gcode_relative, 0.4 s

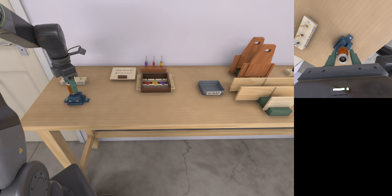R 425 -262 942, 0 0 -100, -100 -6 0, 44. Base. Camera -192 -136 1362, 54 -51 -67, -68 -73 1

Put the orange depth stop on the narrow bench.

G91 G1 X0.2 Y-0.1 Z0.0 A0.0 B0.0 C-38.8 S43.6
